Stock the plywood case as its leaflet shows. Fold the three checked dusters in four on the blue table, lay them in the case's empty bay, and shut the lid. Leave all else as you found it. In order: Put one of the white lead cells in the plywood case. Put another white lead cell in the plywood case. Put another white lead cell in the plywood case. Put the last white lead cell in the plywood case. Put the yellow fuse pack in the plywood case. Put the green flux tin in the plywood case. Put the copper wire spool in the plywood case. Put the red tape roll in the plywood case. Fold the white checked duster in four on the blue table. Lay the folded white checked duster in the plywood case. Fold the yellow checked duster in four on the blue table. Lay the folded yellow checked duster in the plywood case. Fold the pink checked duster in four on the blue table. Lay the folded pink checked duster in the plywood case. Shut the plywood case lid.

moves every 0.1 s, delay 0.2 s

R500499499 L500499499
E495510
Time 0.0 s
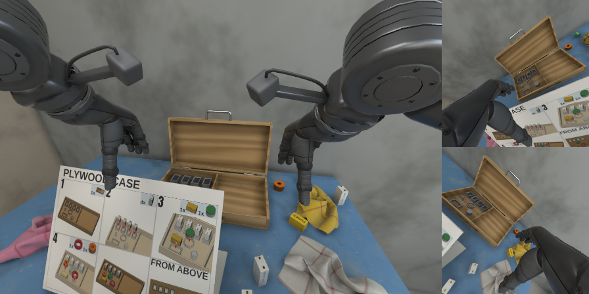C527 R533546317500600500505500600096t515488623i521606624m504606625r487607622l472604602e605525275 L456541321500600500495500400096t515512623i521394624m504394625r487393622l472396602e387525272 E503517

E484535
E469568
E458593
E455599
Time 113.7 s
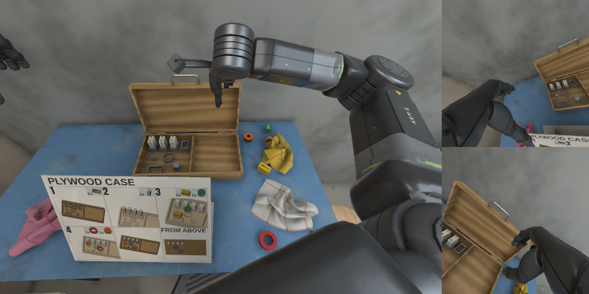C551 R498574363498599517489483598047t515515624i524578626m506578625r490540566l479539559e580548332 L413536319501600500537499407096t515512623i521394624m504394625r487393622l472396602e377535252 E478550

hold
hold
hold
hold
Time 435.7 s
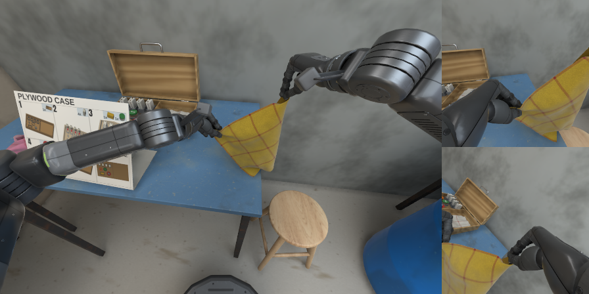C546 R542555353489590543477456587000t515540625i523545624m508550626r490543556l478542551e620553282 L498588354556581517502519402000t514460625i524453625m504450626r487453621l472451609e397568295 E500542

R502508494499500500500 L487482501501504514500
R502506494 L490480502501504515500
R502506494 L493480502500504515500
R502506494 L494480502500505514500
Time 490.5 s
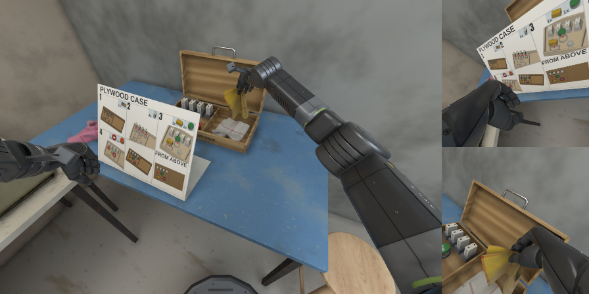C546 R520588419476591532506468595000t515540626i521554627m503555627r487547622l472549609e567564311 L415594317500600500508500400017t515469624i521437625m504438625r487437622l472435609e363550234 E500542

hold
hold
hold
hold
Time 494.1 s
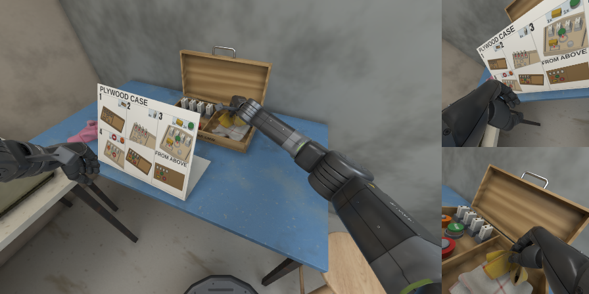C546 R512614413479589541505459591000t515540626i521554627m503555627r487547622l472549609e567581306 L415594317500600500508500400017t515469624i521437625m504438625r487437622l472435609e363550234 E500542

R497511488501500500500
R497511489
R498510489
R498509490
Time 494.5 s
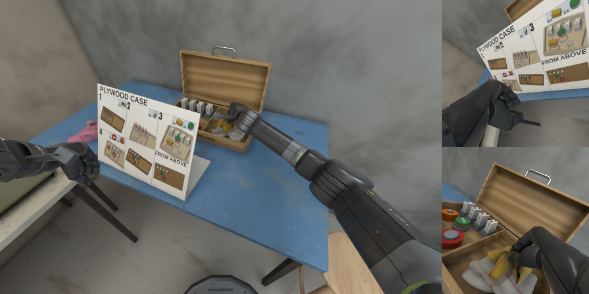C546 R510619409480588542504458591000t515540626i521554627m503555627r487547622l472549609e568586304 L415593317500600500508500400017t515469624i521437625m504438625r487437622l472435609e363550234 E500542

R498509491
R497509492499500500500
R498508493
R498507493499500501500
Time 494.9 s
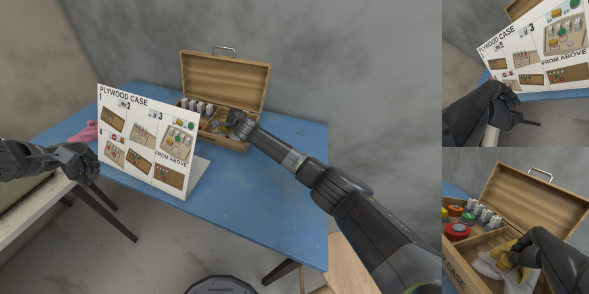C546 R509623405480588542504458590000t515540626i521554627m503555627r487547622l472549609e569589302 L415593317500600500508500400017t515469624i521437625m504438625r487437622l472435609e363550234 E500542

R500506495499500501500
hold
hold
hold
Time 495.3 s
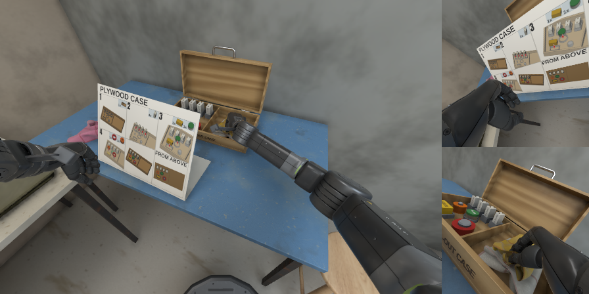C546 R508627403479589541505459591000t515540626i521554627m503555627r487547622l472549609e570591301 L415593317500600500508500400017t515469624i521437625m504438625r487437622l472435609e363550235 E500542

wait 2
R502492504e500492505
R504486508499500500500
R506481511499500501500
R505481510
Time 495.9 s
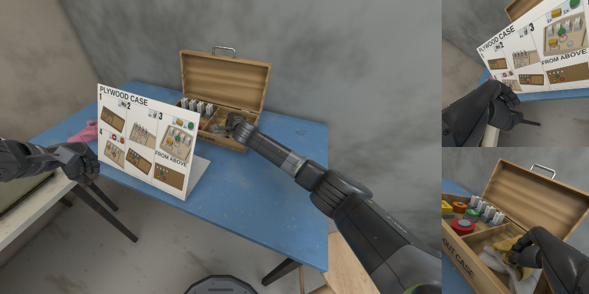C546 R509625404479589541505459591000t515540626i521554627m503555627r487547622l472549609e570591301 L415593317500600500508500400017t515469624i521437625m504438625r487437622l472435609e363550235 E500542

R506479511499500501500
R505478511498500501500
R506479512497500501500
R506478512
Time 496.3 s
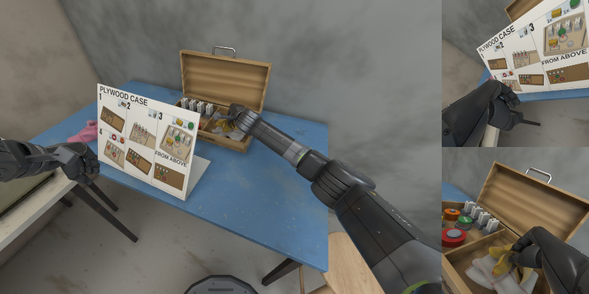C546 R511618408479589539505461592000t515540626i521554627m503555627r487547622l472549609e569585304 L415593317500600500508500400017t515469624i521437625m504438625r487437622l472435609e363550234 E500542

R507477512498500501500
R507476511498500501500
R506472510497500502500
R505469508496500502500
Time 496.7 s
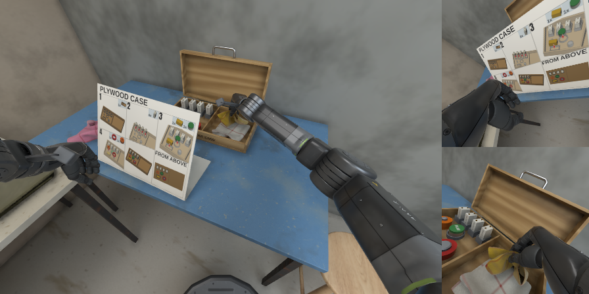C547 R513610413477590536506464593000t515540626i521554627m503555627r487547622l472549609e567579307 L415593317500600500508500400017t515469624i521437625m504438625r487437622l472435609e363550234 E500542

R504465505495500502500
R504462502494500502500e496472507
R502459498493500503500
R500460495493500503500
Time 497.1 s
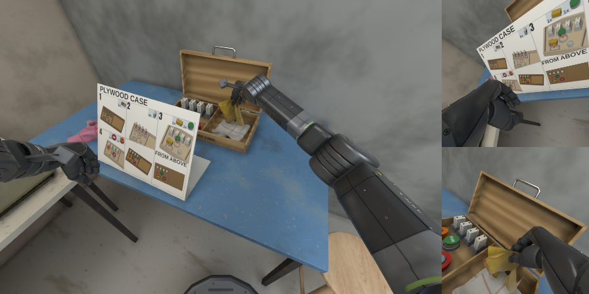C547 R514598416475592531506470595000t515540626i521554627m503555627r487547622l472549609e565571310 L415593317500600500508500400017t515469624i521437625m504438625r487437622l472435609e363550234 E500542

R499472495495500502500
hold
hold
R502499499
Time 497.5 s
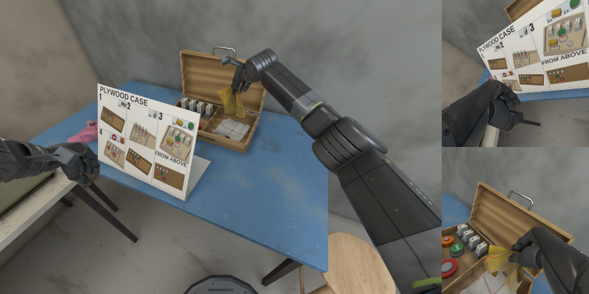C546 R514585415472593523507478597000t515540626i521554627m503555627r487547622l472549609e564561312 L415594317500600500508500400017t515469624i521437625m504438625r487437622l472435609e363550234 E500542

hold
hold
hold
R501499497 B501500500
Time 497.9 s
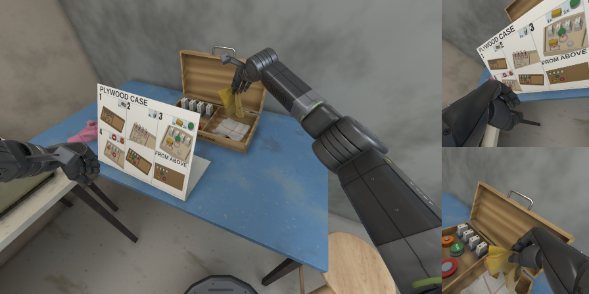C546 R514585415472593523507478597000t515540626i521554627m503555627r487547622l472549609e564561312 L415594317500600500508500400017t515469624i521437625m504438625r487437622l472435609e363550234 E500542

R502499495 B504501500
R503499493 B507501500
R503500491 B509501500
R502500489 B511502500
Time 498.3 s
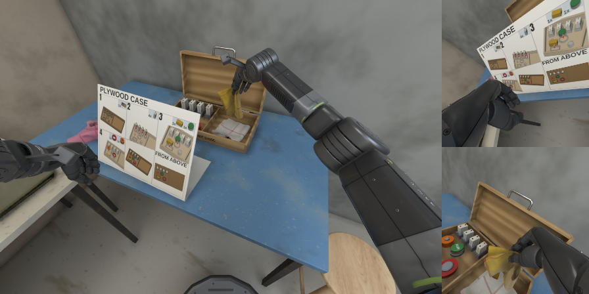C546 R514585414472593524507478597000t515540626i521554627m503555627r487547622l472549609e565562312 L415593317500600500508500400017t515469624i521437625m504438625r487437622l472435609e363550234 E500542

R504499486 B513502500
R503498484 B514502501
R503499483 B515502501
R504498483 B516503500
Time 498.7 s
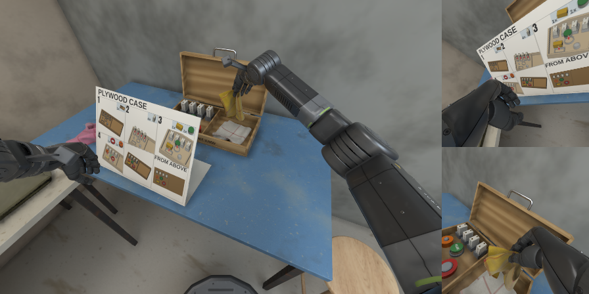C546 R515585410472593524507478597000t515540626i521554627m503555627r487547622l472549609e570564310 L415594317501600500508500400017t515469624i521437625m504438625r487437622l472435609e363550234 E500542

R503498483 B516503500
R504499483 B516502500
R503499484 B515502500
R504498486 B513502500
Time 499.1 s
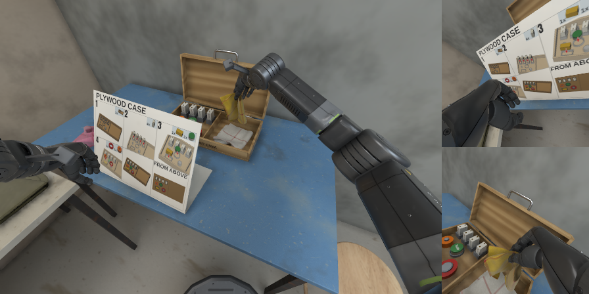C546 R516585403472593524507478597000t515540626i521554627m503555627r487547622l472549609e576567308 L415594317500600500508500400017t515469624i521437625m504438625r487437622l472435609e363550234 E500542

R503499488e510500497 B511502500
R502499489 B509501500
R502498492 B507501500
R502499495
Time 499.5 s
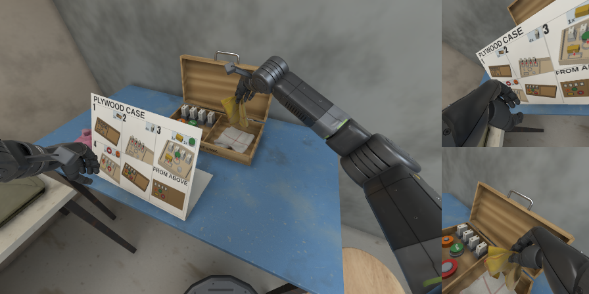C547 R517585398472593524507478597000t515540626i521554627m503555627r487547622l472549609e581568306 L415593317500600500508500400017t515469624i521437625m504438625r487437622l472435609e363550234 E500542

hold
hold
hold
hold
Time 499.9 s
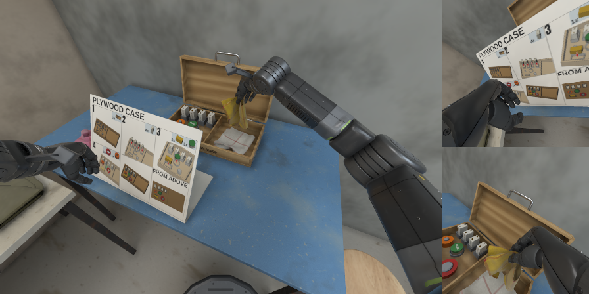C547 R517585396472593523507478597000t515540626i521554627m503555627r487547622l472549609e583568306 L415593317500600500508500400017t515469624i521437625m504438625r487437622l472435609e363550234 E500542

hold
hold
hold
hold
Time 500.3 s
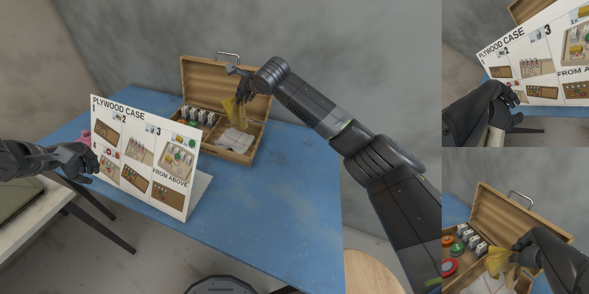C547 R517585397472593523507478597000t515540626i521554627m503555627r487547622l472549609e582568307 L415593317500600500508500400017t515469624i521437625m504438625r487437622l472435609e363550234 E500542

hold
hold
hold
hold
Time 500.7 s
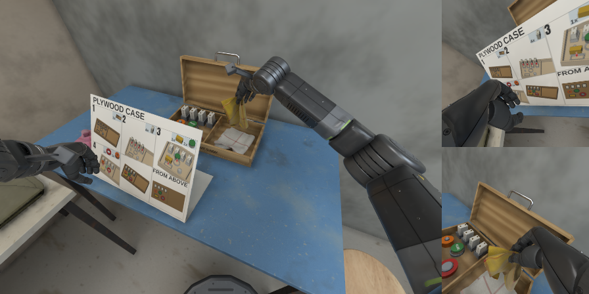C546 R517585397472593523507478597000t515540626i521554627m503555627r487547622l472549609e582568307 L415593317500600500508500400017t515469624i521437625m504438625r487437622l472435609e363550234 E500542

hold
hold
hold
hold
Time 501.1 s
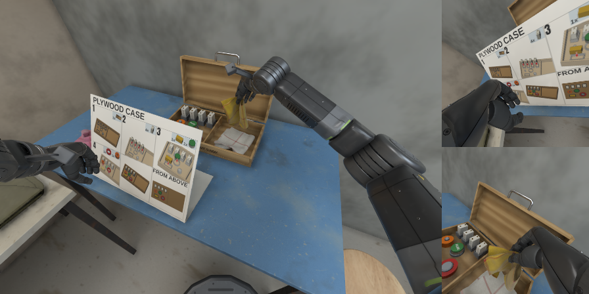C547 R517585397472593523507478597000t515540626i521554627m503555627r487547622l472549609e582568307 L415593317500600500508500400017t515469624i521437625m504438625r487437622l472435609e363550234 E500542

hold
hold
hold
hold
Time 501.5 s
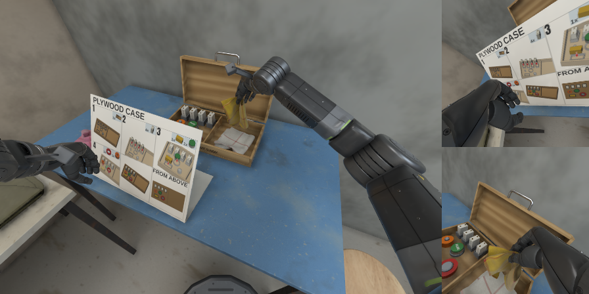C547 R517585397472593523507478597000t515540626i521554627m503555627r487547622l472549609e582568307 L415593317500600500508500400017t515469624i521437625m504438625r487437622l472435609e363550234 E500542

R501499499494500503500
R501500498487500506500
R500500498483500507500
R500500498483500507500
R499499498483500508500
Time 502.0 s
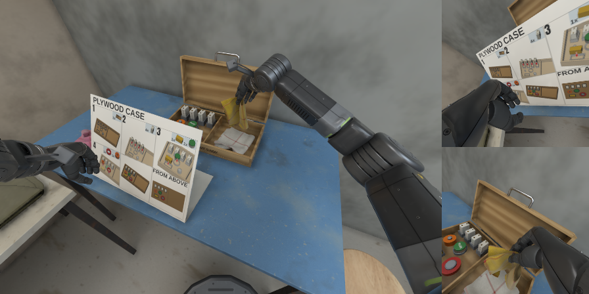C546 R517585396469594516508486599000t515540626i521554627m503555627r487547622l472549609e581567307 L415593317500600500508500400017t515469624i521437625m504438625r487437622l472435609e363550234 E500542

R500500498483500508500
R500500498483500507500
R501501498483500507500
R500501498483500507500
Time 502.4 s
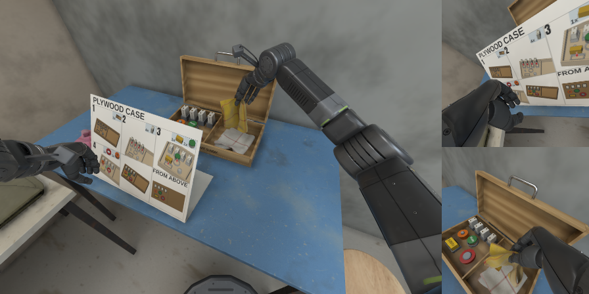C547 R516586395459591494508511599000t515540626i521554627m503555627r487547622l472549609e575564310 L415593317500600500508500400017t515469624i521437625m504438625r487437622l472435609e363550234 E500542

R500501498483500507500
R500501498485500506500
R500501498486500506500
R500501498490500504500
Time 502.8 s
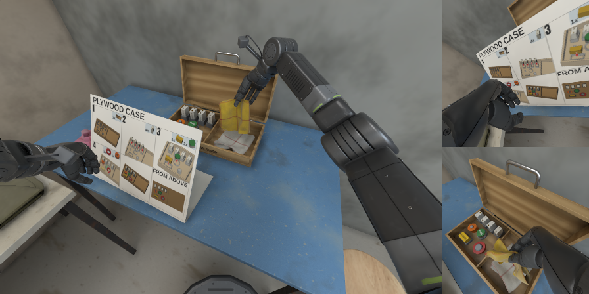C547 R515587394451583473506534594000t515540626i521554627m503555627r487547622l472549609e566558312 L415593317500600500508500400017t515469624i521437625m504438625r487437622l472435609e363550234 E500542

R500499497494500502500
hold
hold
hold
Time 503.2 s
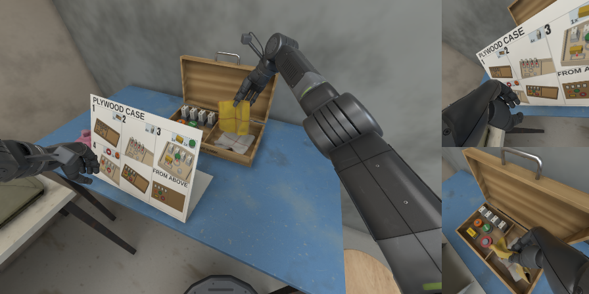C547 R515587393446574461503548588000t515540626i521554627m503555627r487547622l472549609e554549313 L415593317500600500508500400017t515469624i521437625m504438625r487437622l472435609e363550234 E500542

R502500499
hold
hold
R502500499
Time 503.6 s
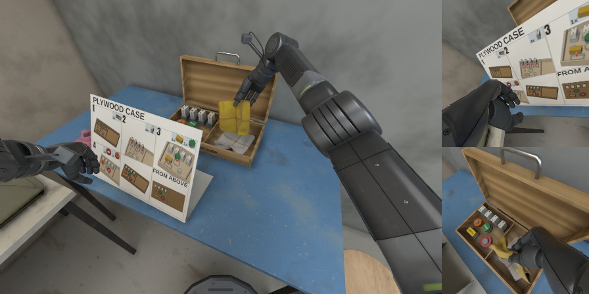C547 R515587393446574461503548587000t515540626i521554627m503555627r487547622l472549609e554548313 L415593317500600500508500400017t515469624i521437625m504438625r487437622l472435609e363550234 E500542

hold
hold
hold
hold
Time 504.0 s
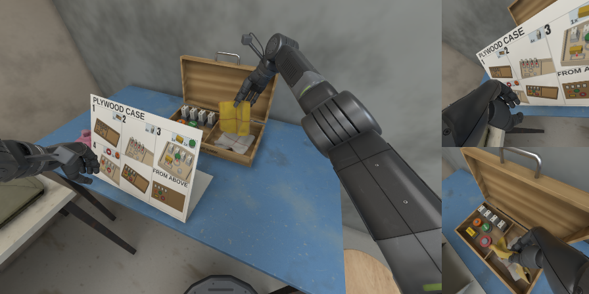C547 R515588393446574461503548587000t515540626i521554627m503555627r487547622l472549609e554548313 L415593317500600500508500400017t515469624i521437625m504438625r487437622l472435609e363550234 E500542

hold
hold
hold
hold
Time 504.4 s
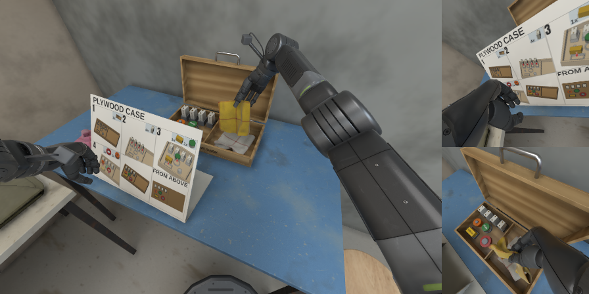C547 R515587393446574461503548587000t515540626i521554627m503555627r487547622l472549609e554548313 L415593317500600500508500400017t515469624i521437625m504438625r487437622l472435609e363550234 E500542

hold
hold
hold
hold
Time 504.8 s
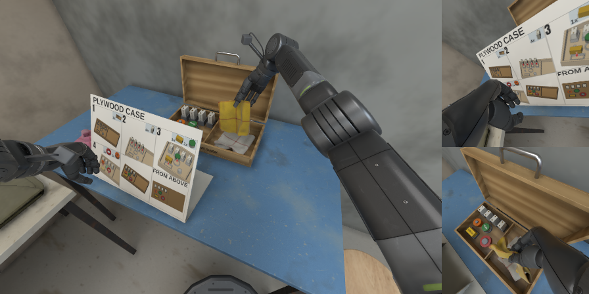C547 R515587393446574461503548587000t515540626i521554627m503555627r487547622l472549609e554548313 L415593317500600500508500400017t515469624i521437625m504438625r487437622l472435609e363550234 E500542

hold
R499501493
R496505486
R496509480501500500500
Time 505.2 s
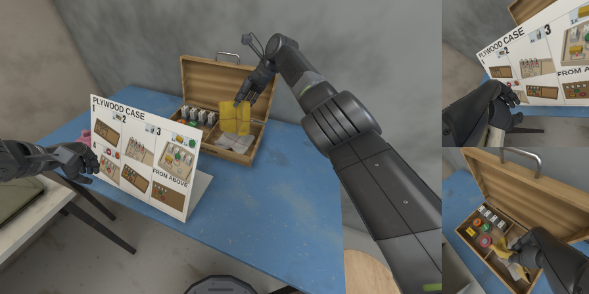C547 R515587393446574461503548587000t515540626i521554627m503555627r487547622l472549609e554548313 L415593317500600500508500400017t515469624i521437625m504438625r487437622l472435609e363550234 E500542

R496509479
R495510479501500500500
R495511482501500500500e519519494
R497512487502500500500e515514495
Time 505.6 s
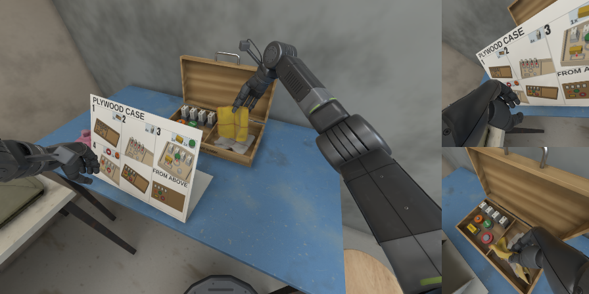C547 R513591387446575462504547588000t515540626i521554627m503555627r487547622l472549609e566561311 L415593317500600500508500400017t515469624i521437625m504438625r487437622l472435609e363550234 E500542

R500513494502500500500
R501514499503499500500
R503514503503499499500
R504513505503500499500
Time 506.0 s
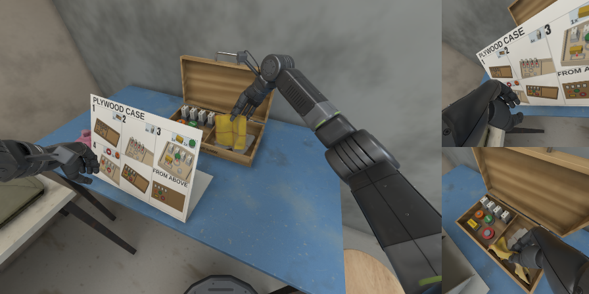C546 R512596382446576464504545589000t515540626i521554627m503555627r487547622l472549609e573568309 L415593317500600500508500400017t515469624i521437625m504438625r487437622l472435609e363550234 E500542

R504513507503500498500
R504513507504500498500
R504513508504500498500
R505513508504500499500
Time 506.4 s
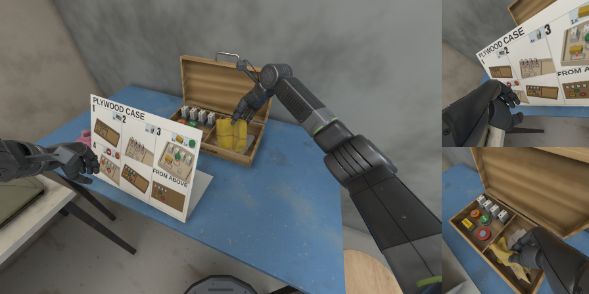C546 R513602384448579467504541591000t515540626i521554627m503555627r487547622l472549609e573571309 L415593317500600500508500400017t515469624i521437625m504438625r487437622l472435609e363550234 E500542

R505512508504500499500
R505512508505501498500
R505512508505501498500
R505513508504500498500
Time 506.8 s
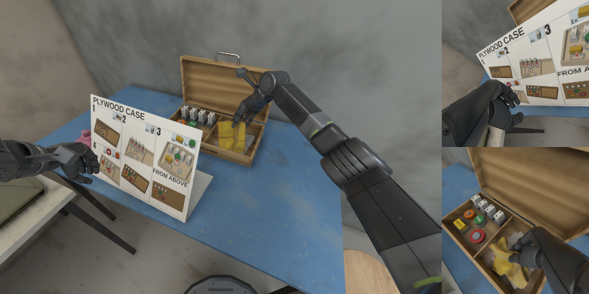C546 R514608388450581471505537593000t515540626i521554627m503555627r487547622l472549609e572572308 L415593317500600500508500400017t515469624i521437625m504438625r487437622l472435609e363550234 E500542

R505512508504500498500
R504510507504500499500
hold
hold
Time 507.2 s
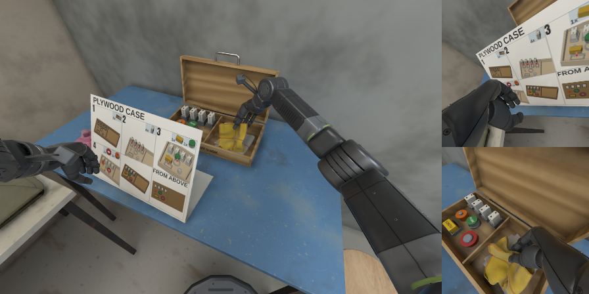C546 R516613392452584476506531595000t515540626i521554627m503555627r487547622l472549609e570574308 L415593317500600500508500400017t515469624i521437625m504438625r487437622l472435609e363550234 E500542

hold
hold
hold
hold
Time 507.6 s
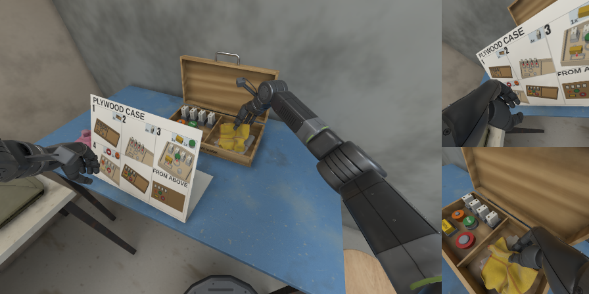C546 R516615393452585478507529596000t515540626i521554627m503555627r487547622l472549609e570575308 L415593317500600500508500400017t515469624i521437625m504438625r487437622l472435609e363550234 E500542

hold
hold
R500498499
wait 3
R503502502502500499500
R505506505503500498500
R506509507504500498500
R505509508504500499500
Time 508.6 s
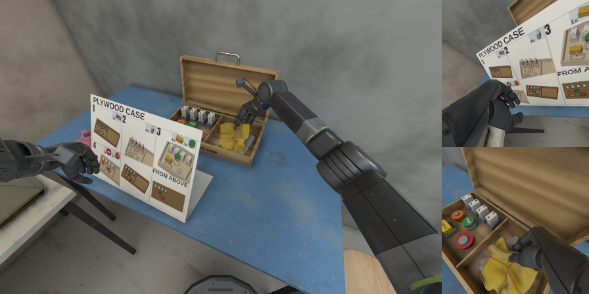C546 R517615393453586479507527596000t515540626i521554627m503555627r487547622l472549609e570575308 L415593317500600500508500400017t515469624i521437625m504438625r487437622l472435609e363550234 E500542

R505508507504500499500
R505508506504500499500
R505508506504500498500
R504508505504500498500
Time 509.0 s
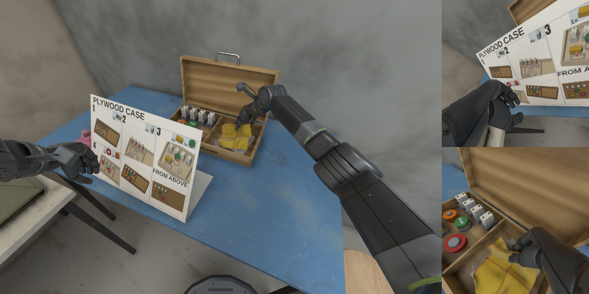C547 R518619397455588483507523597000t515540626i521554627m503555627r487547622l472549609e569575308 L415593317500600500508500400017t515469624i521437625m504438625r487437622l472435609e363550234 E500542

R504507505505500498500
R503507504506500498500
R503507504506500498500
R503506503505500498500
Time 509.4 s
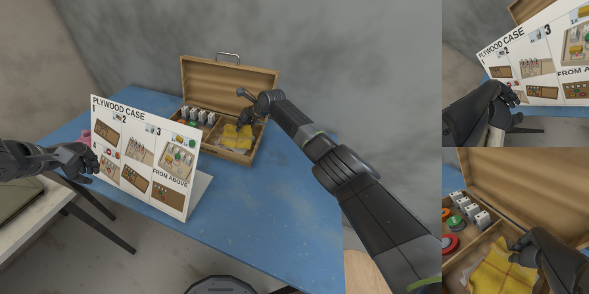C546 R520623399457590488508516598000t515540626i521554627m503555627r487547622l472549609e568577308 L415593317500600500508500400017t515469624i521437625m504438625r487437622l472435609e363550234 E500542

R503504502
hold
hold
hold
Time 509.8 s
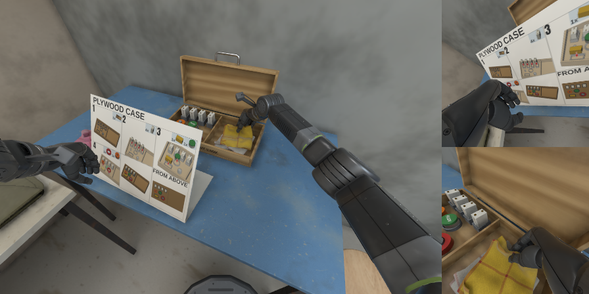C546 R521625401459591493508511599000t515540626i521554627m503555627r487547622l472549609e569579307 L415593317500600500508500400017t515469624i521437625m504438625r487437622l472435609e363550234 E500542

R501498500502500499500t502528489i499485494m501491496r500501500l500501501
R502497501504500499500t501514495i499493497m501497497r500507500l498506501
Rt500497498i499504499m501504498r500509500l500512500
Rt499491499i499507499m500506499r500512500
Rt500490498i500508499m500506499r500508500l501507500
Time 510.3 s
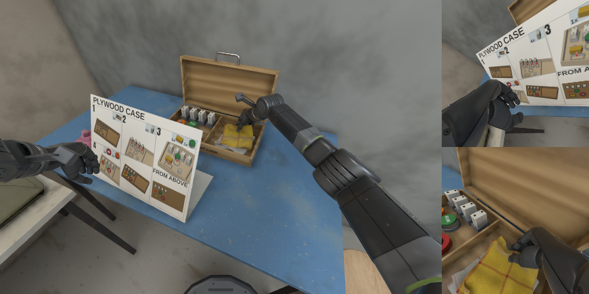C546 R521625402460592496508508599000t515540626i522555627m504557626r487552622l471553610e569579307 L415593317500600500508500400017t515469624i521437625m504438625r487437622l472435609e363550234 E500542

Rm500503500r500505500l501505500
Rt500498500i500501500
hold
hold
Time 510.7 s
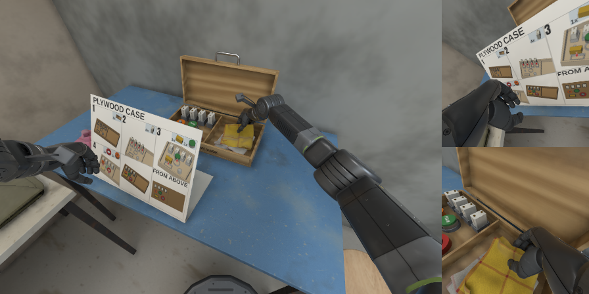C546 R521625402460592496508508599016t515531624i521563625m504562625r487561622l472563609e570579306 L415593317500600500508500400017t515469624i521437625m504438625r487437622l472435609e363550234 E500542

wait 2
R502496502505500497500
R503493505511500495500
R504490505513500495500
R504488504512500496500
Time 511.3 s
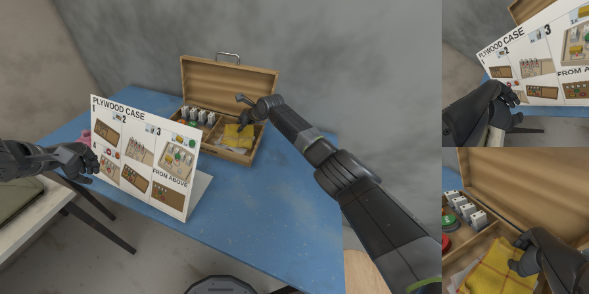C546 R521624402461592498508506600015t515532625i521562625m504562625r487562622l473564609e570579306 L415593317500600500508500400017t515469624i521437625m504438625r487437622l472435609e363550234 E500542

R504485503510500496500e512498498
R503482501508500496500
R505477497507500497500
R506473493507500498500
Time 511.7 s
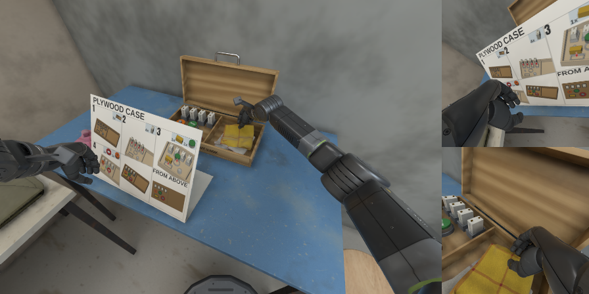C546 R522620405468594513508489599015t515532625i521562625m504562625r487562622l473564609e575581305 L415593317500600500508500400017t515469624i521437625m504438625r487437622l472435609e363550234 E500542

R509468488506500498500
R510463483505500498500
R511459479505500498500
R511460478505500498500
